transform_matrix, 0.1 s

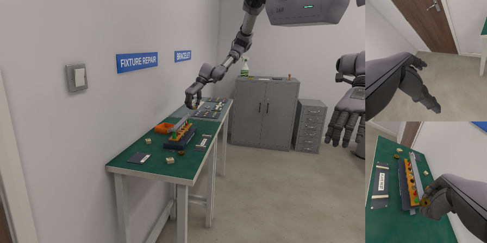R 247 -429 146, -1 0 -100, 100 -7 -1, 20, tips 15 30 124, 22 64 125, 5 65 125, -12 43 56, -28 40 51. L 381 347 240, 0 0 -100, -100 0 0, 96, tips 15 12 123, 26 -105 124, 5 -106 125, -16 -106 122, -40 -102 103. Base. Camera 1115 560 476, -59 -75 -30, -78 62 1
right matrix: 0.070 0.998 -0.008 0.247 0.998 -0.070 0.001 -0.429 0.000 -0.008 -1.000 0.146; gripper: 0.020; thumb: 0.015 0.030 0.124; index: 0.022 0.064 0.125; middle: 0.005 0.065 0.125; ring: -0.012 0.043 0.056; little: -0.028 0.040 0.051
left matrix: 0.000 -1.000 0.000 0.381 -1.000 0.000 0.000 0.347 0.000 0.000 -1.000 0.240; gripper: 0.096; thumb: 0.015 0.012 0.123; index: 0.026 -0.105 0.124; middle: 0.005 -0.106 0.125; ring: -0.016 -0.106 0.122; little: -0.040 -0.102 0.103
base: 0.000 0.000 0.000

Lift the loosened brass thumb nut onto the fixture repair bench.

right matrix: 0.450 0.893 0.000 0.227 0.893 -0.450 -0.003 -0.427 -0.003 0.001 -1.000 0.125; gripper: 0.005; thumb: 0.018 0.055 0.114; index: 0.021 0.052 0.121; middle: 0.005 0.053 0.120
left matrix: 0.000 -1.000 0.000 0.381 -1.000 0.000 0.001 0.348 -0.001 0.000 -1.000 0.240
